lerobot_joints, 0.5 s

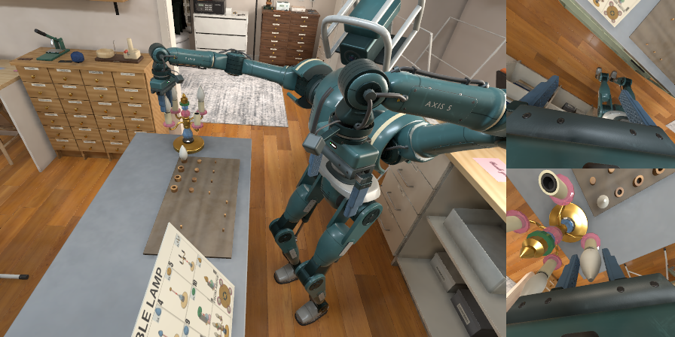R joints 93 50 -79 54 -96 102 -137, 559 -451 228, 0 0 -100, 63 78 0, 42. L joints -8 129 29 100 131 -97 26, 370 348 402, 0 0 -100, 0 -100 0, 110. Torso joints 444. Base. Camera 688 653 763, -34 -71 -62, -92 40 5
{"right_j1.pos": 93.4, "right_j2.pos": 49.8, "right_j3.pos": -79.3, "right_j4.pos": 54.3, "right_j5.pos": -95.9, "right_j6.pos": 102.0, "right_j7.pos": -136.9, "right_grip.pos": 38, "left_j1.pos": -8.4, "left_j2.pos": 129.1, "left_j3.pos": 28.7, "left_j4.pos": 99.9, "left_j5.pos": 131.4, "left_j6.pos": -97.4, "left_j7.pos": 25.8, "left_grip.pos": 100, "t1.pos": 444.2, "forward.pos": 0.0, "left.pos": 0.0, "turn_left.pos": 0.0}

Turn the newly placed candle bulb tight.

{"right_j1.pos": 93.5, "right_j2.pos": 49.8, "right_j3.pos": -79.5, "right_j4.pos": 54.3, "right_j5.pos": -95.6, "right_j6.pos": 101.9, "right_j7.pos": -165.5, "right_grip.pos": 38, "left_j1.pos": -8.4, "left_j2.pos": 129.1, "left_j3.pos": 28.7, "left_j4.pos": 99.9, "left_j5.pos": 131.4, "left_j6.pos": -97.4, "left_j7.pos": 25.8, "left_grip.pos": 100, "t1.pos": 444.2, "forward.pos": 0.0, "left.pos": 0.1, "turn_left.pos": 0.0}
